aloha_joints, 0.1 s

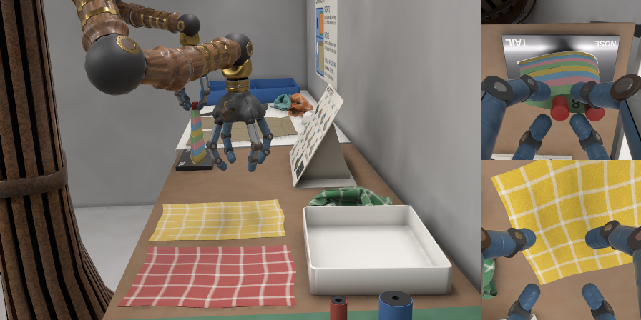R joints 93 55 -118 130 46 -94 -55, 420 -330 160, 0 0 -100, -17 99 0, 85, tips 0 -52 179, 51 0 179, 0 52 179, -52 0 179. L joints 77 74 -116 130 61 -82 -5, 454 316 213, 0 0 -100, -44 90 0, 40, tips 0 30 178, 30 0 178, 0 -30 178, -30 0 179. Torso joints 539. Base. Camera 3 -1629 522, 29 92 -26, 95 -31 -4
[1.341, 1.292, -2.024, 2.272, 1.062, -1.424, -0.085, 0.21, 0.000, 0.030, 0.178, 0.030, 0.000, 0.178, 0.000, -0.030, 0.178, -0.030, 0.000, 0.179, 1.620, 0.961, -2.065, 2.264, 0.801, -1.635, -0.967, 0.43, 0.000, -0.052, 0.179, 0.051, 0.000, 0.179, 0.000, 0.052, 0.179, -0.052, 0.000, 0.179, 0.539, 0.000, 0.000, 0.000]

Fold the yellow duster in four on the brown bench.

[1.341, 1.295, -2.018, 2.277, 1.068, -1.428, -0.084, 0.20, 0.000, 0.030, 0.178, 0.030, 0.000, 0.179, 0.000, -0.030, 0.178, -0.030, 0.000, 0.179, 1.620, 0.961, -2.065, 2.264, 0.801, -1.635, -0.968, 0.43, 0.000, -0.052, 0.179, 0.052, 0.000, 0.179, 0.000, 0.052, 0.179, -0.052, 0.001, 0.179, 0.539, 0.000, 0.000, 0.000]
